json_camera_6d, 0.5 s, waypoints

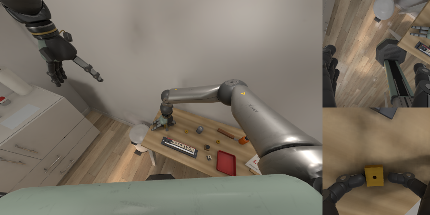R 33 140 806, 1 61 79, -99 9 -6, 34, tips 0 -27 129, 23 101 131, 0 25 130, -23 101 131. L -319 -112 419, 0 61 79, 100 -3 3, 126, tips 0 76 145, 23 -74 147, 0 -74 147, -23 -74 147. Base. Camera 728, 0 -61 -79
{"right": {"position": [0.033, 0.140, 0.806], "rotation": [0.103, 0.790, -0.604, -0.995, 0.086, -0.058], "gripper": 0.034, "thumb": [0.000, -0.027, 0.129], "index": [0.023, 0.101, 0.131], "middle": [0.000, 0.025, 0.130], "ring": [-0.023, 0.101, 0.131]}, "left": {"position": [-0.319, -0.112, 0.419], "rotation": [-0.044, -0.791, 0.611, 0.999, -0.035, 0.027], "gripper": 0.126, "thumb": [0.000, 0.076, 0.145], "index": [0.023, -0.074, 0.147], "middle": [0.000, -0.074, 0.147], "ring": [-0.023, -0.074, 0.147]}, "base": [0.000, 0.000, 0.000]}

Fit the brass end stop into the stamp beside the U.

{"right": {"position": [0.033, 0.140, 0.806], "rotation": [0.103, 0.791, -0.604, -0.995, 0.086, -0.058], "gripper": 0.027, "thumb": [0.000, -0.024, 0.128], "index": [0.023, 0.101, 0.130], "middle": [0.000, 0.021, 0.130], "ring": [-0.023, 0.101, 0.130]}, "left": {"position": [-0.319, -0.112, 0.419], "rotation": [-0.044, -0.791, 0.610, 0.999, -0.034, 0.027], "gripper": 0.126, "thumb": [0.000, 0.076, 0.145], "index": [0.023, -0.074, 0.147], "middle": [0.000, -0.074, 0.147], "ring": [-0.023, -0.074, 0.147]}, "base": [0.000, 0.000, 0.000]}
